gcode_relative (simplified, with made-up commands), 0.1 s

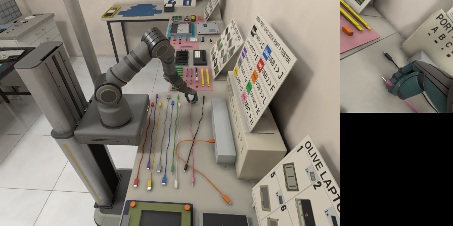R 392 287 18, 0 5 -100, 100 -5 0, 5, tips 12 31 104, 20 48 105, 4 48 104. Base. Camera 394 -649 776, -10 73 -67, 99 9 -5

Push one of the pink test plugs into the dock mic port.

G91 G1 X1.1 Y-7.6 Z6.8 A0.0 B-0.1 C-3.2 S0.0
